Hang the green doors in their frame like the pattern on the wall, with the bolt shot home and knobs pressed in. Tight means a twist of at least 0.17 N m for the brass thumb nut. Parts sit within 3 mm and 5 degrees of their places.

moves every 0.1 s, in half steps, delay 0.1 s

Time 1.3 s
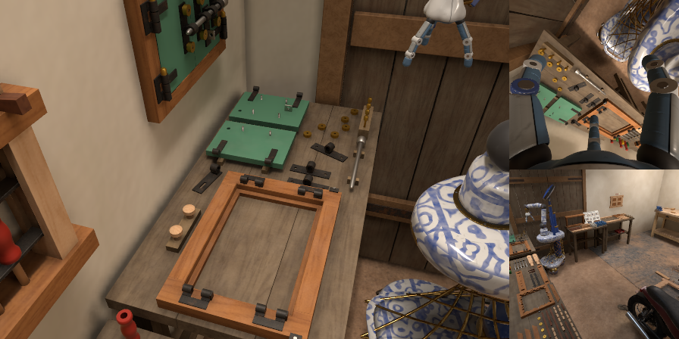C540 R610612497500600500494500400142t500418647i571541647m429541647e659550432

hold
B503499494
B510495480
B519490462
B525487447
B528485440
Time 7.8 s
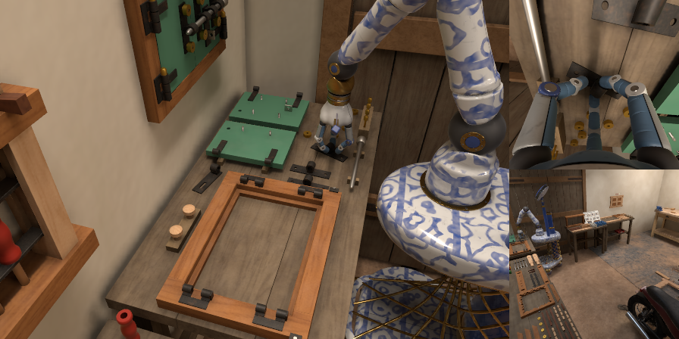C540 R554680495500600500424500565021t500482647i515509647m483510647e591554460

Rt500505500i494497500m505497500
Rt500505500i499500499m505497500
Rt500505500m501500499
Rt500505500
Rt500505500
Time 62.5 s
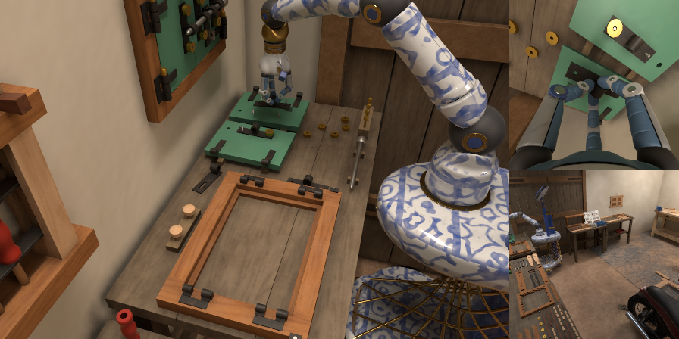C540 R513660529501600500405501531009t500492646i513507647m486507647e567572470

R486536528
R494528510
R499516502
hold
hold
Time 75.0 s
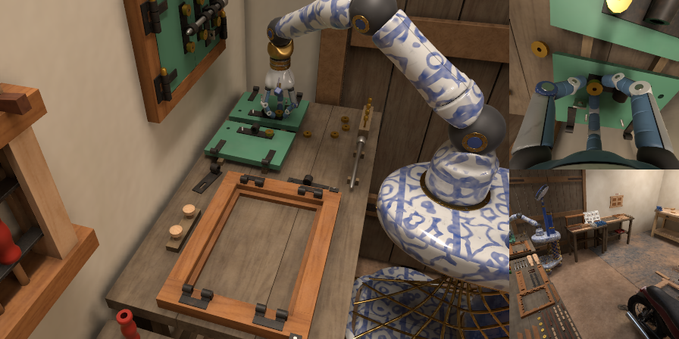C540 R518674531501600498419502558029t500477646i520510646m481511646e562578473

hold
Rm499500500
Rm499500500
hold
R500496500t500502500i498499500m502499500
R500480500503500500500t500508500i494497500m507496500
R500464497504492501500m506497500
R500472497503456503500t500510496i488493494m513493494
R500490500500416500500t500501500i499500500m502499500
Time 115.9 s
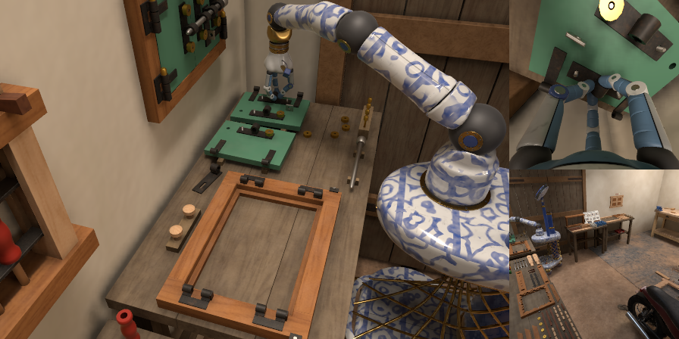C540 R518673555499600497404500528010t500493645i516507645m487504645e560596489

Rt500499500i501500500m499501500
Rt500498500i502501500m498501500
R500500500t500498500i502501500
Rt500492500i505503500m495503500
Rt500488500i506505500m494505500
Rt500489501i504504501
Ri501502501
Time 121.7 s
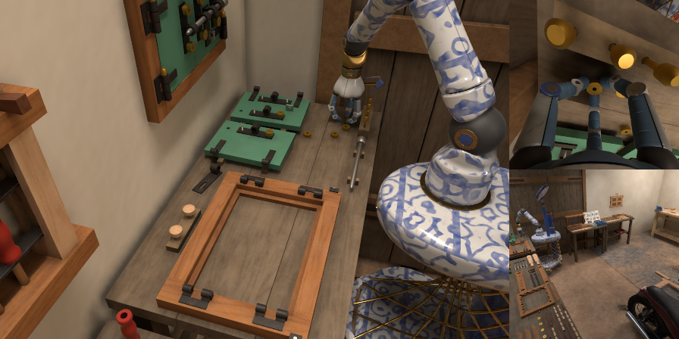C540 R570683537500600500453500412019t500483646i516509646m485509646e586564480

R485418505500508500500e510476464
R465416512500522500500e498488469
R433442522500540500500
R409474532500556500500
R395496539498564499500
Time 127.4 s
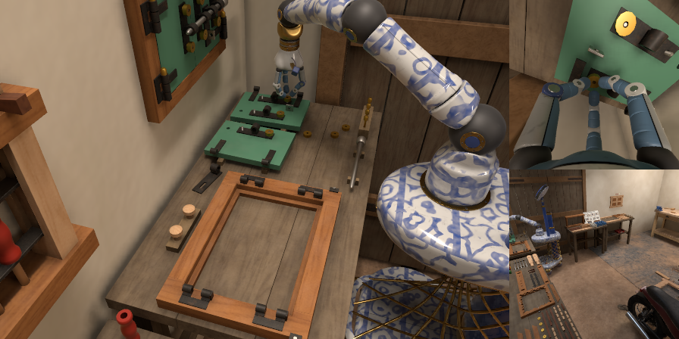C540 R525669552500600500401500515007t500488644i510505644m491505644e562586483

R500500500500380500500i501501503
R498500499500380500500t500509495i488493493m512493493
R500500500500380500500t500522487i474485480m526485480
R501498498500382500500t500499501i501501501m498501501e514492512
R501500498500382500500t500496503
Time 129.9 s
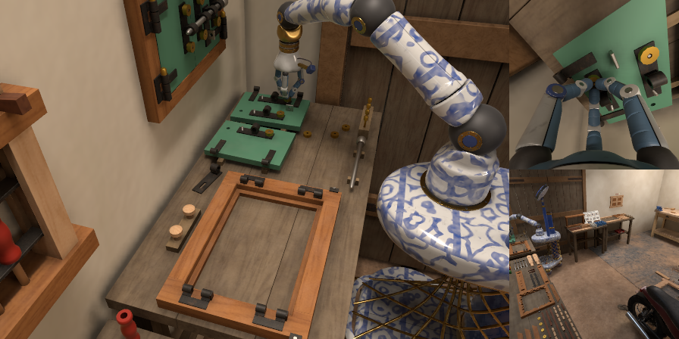C540 R525670553500600501401500486006t500489647i509505647m490506647e565585485

R501510498498624499500i501501500m499498500
R501510498498624499500
R501510498498624499500t500498500
R501510498500622500500
R500510500500622500500e476520485
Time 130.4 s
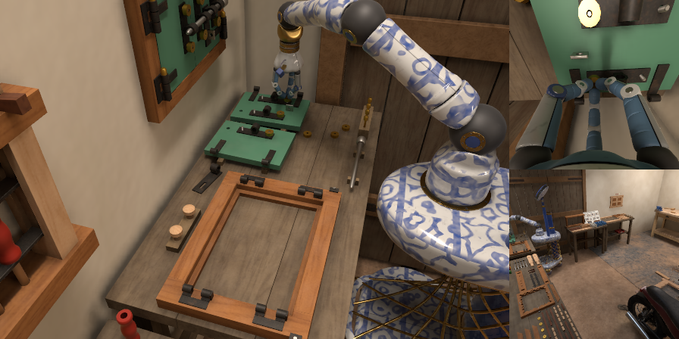C540 R526670553500600500454500589006t500489646i510505646m491505646e559588481

R500510497500624500500t500498501m498499501
R498510499498624499500
R498508499498622499500
R498508499500622500500i500502501
R498508499500624500500m497500501
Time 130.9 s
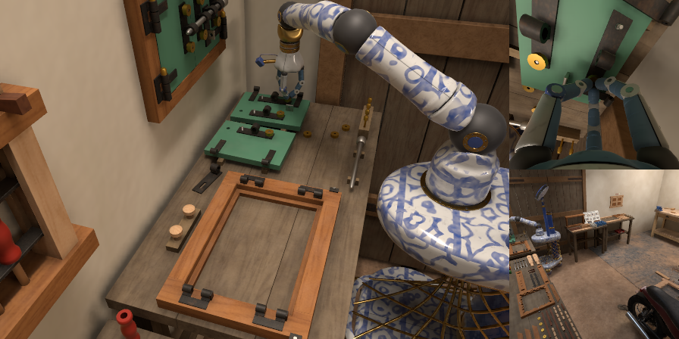C540 R526670553500600500559500581006t500489646i510505646m491505646e555592478

R500508500500624500500e481526489
R499508502501622498500t500498501
R499508502501622498500t500498502
R499508502500622500500i501502502m498501502
R500508500500616500500i502502502
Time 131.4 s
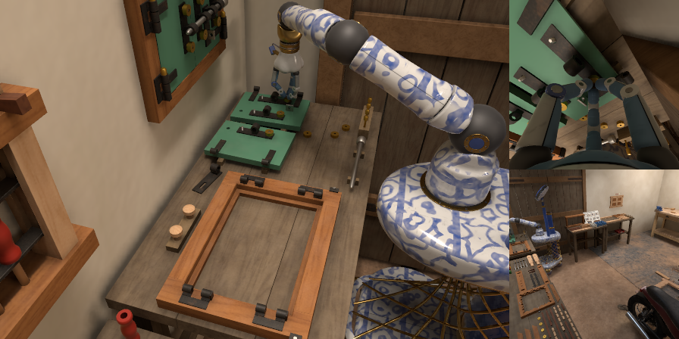C540 R525670552500600500598500483006t500489646i509506646m490505646e551597476

R500500500500574500500m498501501
R499494502501520498500
R499494502500456500500e500498500
R500496500500408500500t500500499i501500499m501500499
R500498500500384500500t500501499i499499499
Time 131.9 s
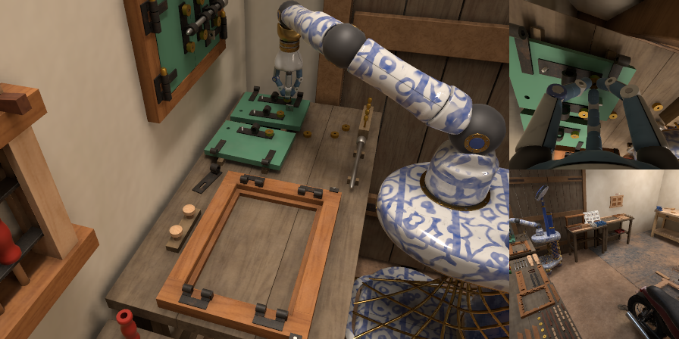C540 R525670553500600500589500455010t500487648i511507648m488506647e550598476

R501498498500378500500
R500498500500378500500m501500500
R500500500500380500500e510488506
R500500500500380500500
R500500500498378499500
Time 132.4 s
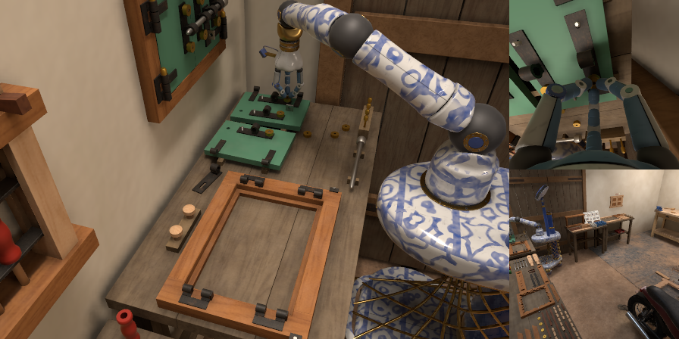C540 R525670553500600500581500558008t500488647i510506647m490506647e554593477

R500498500498378499500
R500500500500378500500
R500500497499378502500
R500500500499380502500e515488510
R500500500500380500500
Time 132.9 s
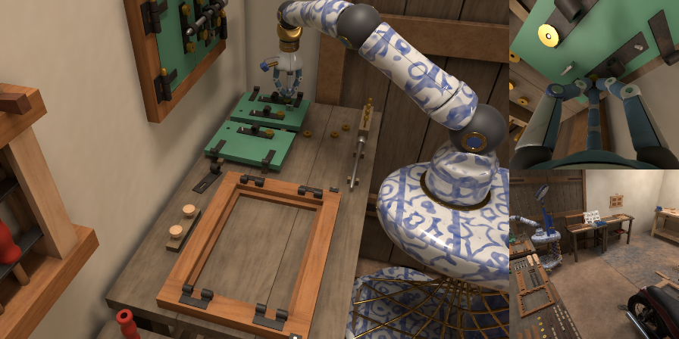C540 R525669552500600500483500599008t500488647i510506647m490506647e559588480

R500500500500380500500
R500498500500378500500
R500500500500378500500
R498500499500380500500
R501500498498380499500e515494513
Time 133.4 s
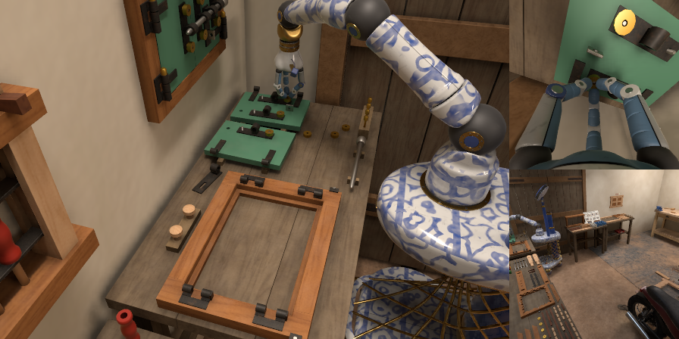C540 R525669553500600500404500528008t500488647i510506647m490506647e563585484

R500498500498378499500
R500498500500378500500
R500500500499380502500
R500500500499380502500
R500500500500378500500e514496512
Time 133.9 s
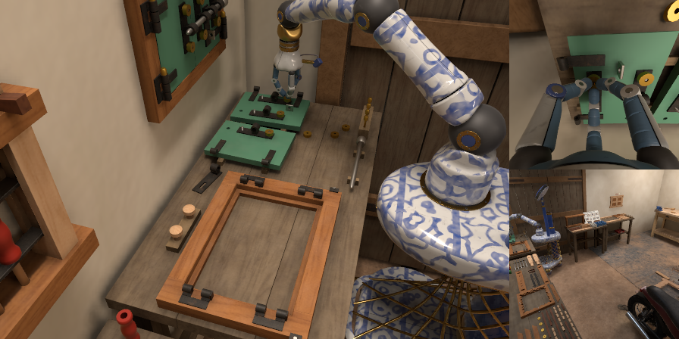C540 R525669552500600500432500427008t500488647i510506647m490506647e568583488

R501500498500378500500
R501500498500380500500
R502500501500388500500
R500500500500428500500
hold
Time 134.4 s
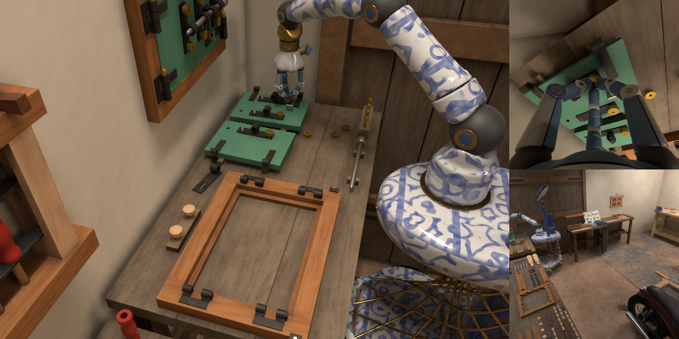C540 R526669552501600500534500406008t500488647i510506647m490506647e573582492

hold
R500498500499500502500
hold
R500500500500500500500
R500502500
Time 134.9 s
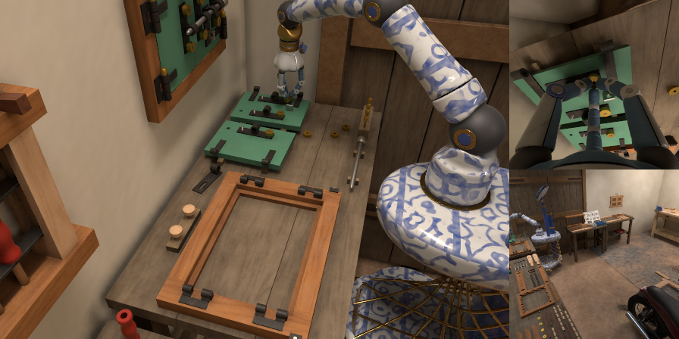C540 R526669553500600500545500411008t500488647i510506647m490506647e574582492

R500508500
R500514500500508500500
R500512500500550500500e499502502
R500510500500594500500
R500510500500618500500t500501499
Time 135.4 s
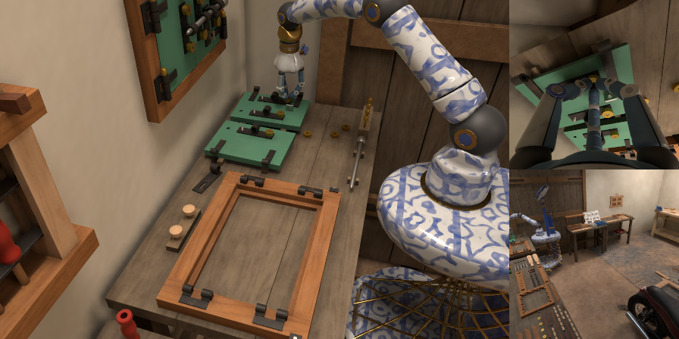C540 R526670552500600500523500403007t500488647i510505646m490506646e573582492

R500510500501624498500
R500510500501624498500
R500510500498622499500i501501501
R502510501498622499500i501502501
R502510501501624498500t500502500
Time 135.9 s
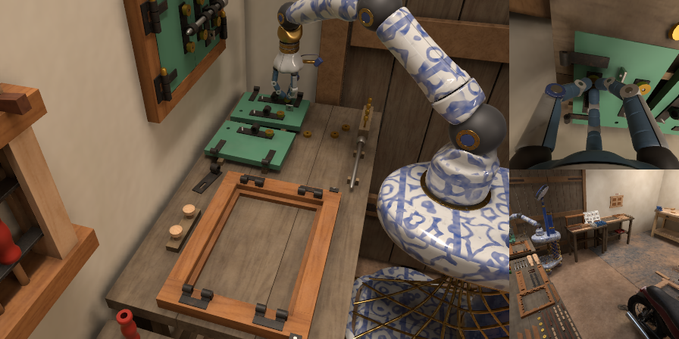C540 R525670552500600500431500428007t500487647i509505646m490506646e569583489

R502510501501624498500e475514481
R502510501498622499500e473518482
R502510501498622499500i501502501m499499501
R503510500498624499500
R501510498500624500500t500502499
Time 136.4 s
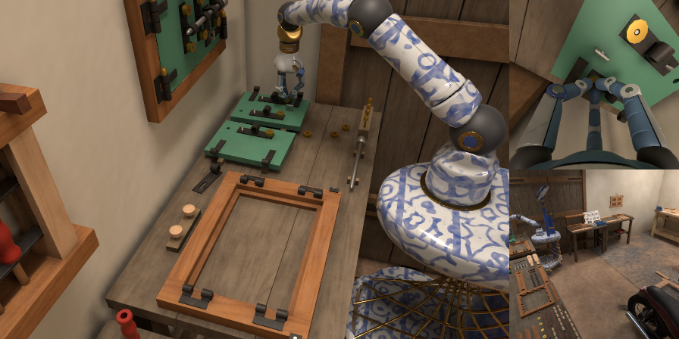C540 R525671553500600500405500530007t500488647i510505646m491507646e564585485

R501510498498624499500t500501499i501502501m498498501
R501510498498622499500
R500510500500622497500
R500510500498624499500e476522485
R500510500500624500500m497497501
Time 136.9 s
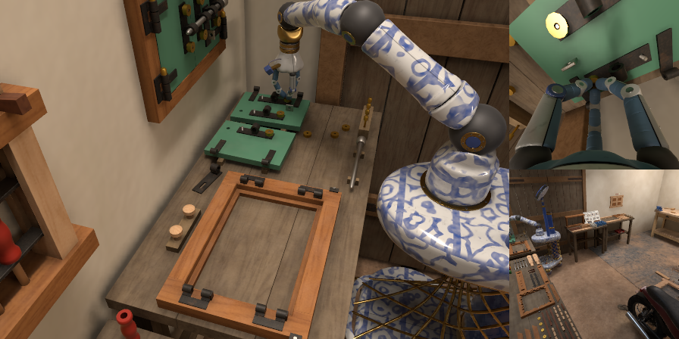C540 R525671553500600500485500599007t500488647i510505646m491507646e559588481

R501510498500622500500
R500510500500622500500i501503502m497497502
R500508500500624500500
R500508500500624500500m496498502
R500510500500622500500e479526490
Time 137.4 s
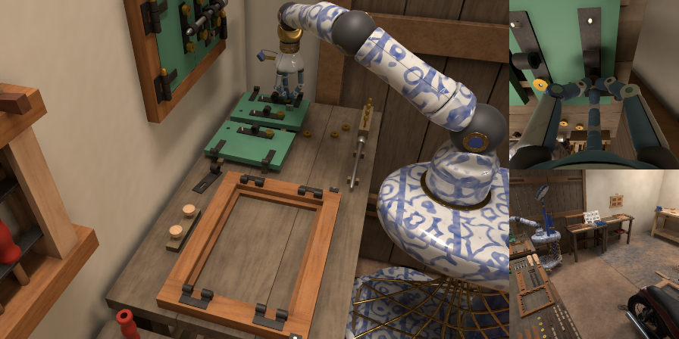C540 R526671553500600500583500556007t500488647i510505647m491506647e555592478

R500510500500622500500e479528490
R500510500500624500500e482526490
R499508502500616500500m496498501
R499500502500574500500t500503498
R499494502500520500500m496498501
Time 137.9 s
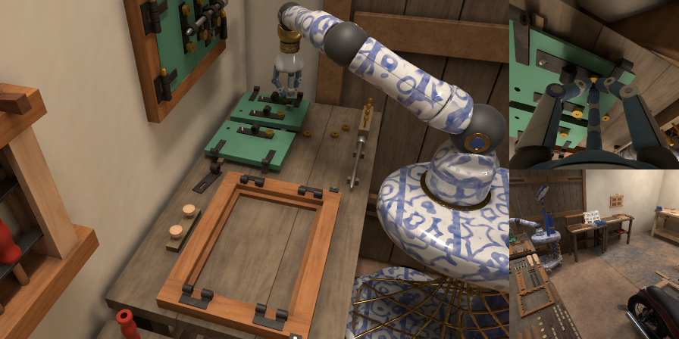C540 R526671552500600500588500453007t500488647i509505647m491505647e551598476

R500494500500456500500t500501500
R500496500500406500500t500499501i501500500m501502500
R500498500500384500500i500498499m502502499
R500498500500380500500m503502499e510484506
R501498498500378500500
